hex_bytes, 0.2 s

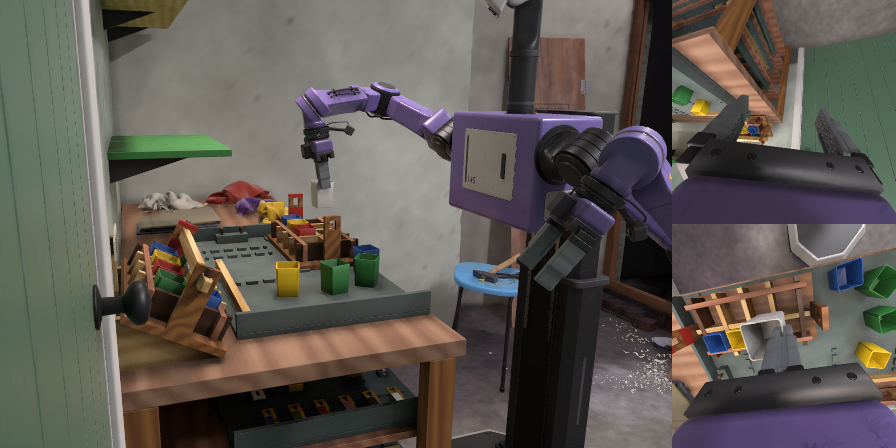R -29 244 1528, 15 99 7, 34 2 -94, 2. L 310 260 837, -57 82 5, -8 0 -100, 94. Base. Camera 470, 0 23 97, 100 -1 0

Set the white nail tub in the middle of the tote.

85B5D191B800800800FFF800800800800800800000800800800
